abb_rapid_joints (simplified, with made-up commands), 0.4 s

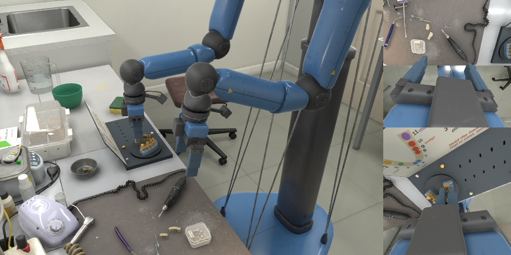R joints -8 12 81 0 -93 26, 507 -158 68, 0 0 -100, -31 -95 0, 9. L joints -8 4 109 0 -102 -3, 482 157 164, 17 -3 -98, -19 -98 0, 94. Torso joints 754. Base. Camera 795 811 716, -38 -76 -53, -89 45 -1
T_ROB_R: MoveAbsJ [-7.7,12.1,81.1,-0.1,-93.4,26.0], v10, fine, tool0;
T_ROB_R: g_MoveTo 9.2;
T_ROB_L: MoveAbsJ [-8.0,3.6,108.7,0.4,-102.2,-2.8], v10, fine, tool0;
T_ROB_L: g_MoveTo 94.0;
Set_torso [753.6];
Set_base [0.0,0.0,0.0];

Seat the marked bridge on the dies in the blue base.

T_ROB_R: MoveAbsJ [-7.7,12.2,80.3,-0.1,-92.7,26.0], v10, fine, tool0;
T_ROB_R: g_MoveTo 0.0;
T_ROB_L: MoveAbsJ [-8.0,3.6,108.6,0.5,-102.2,-2.8], v10, fine, tool0;
Set_base [0.1,0.1,0.0];
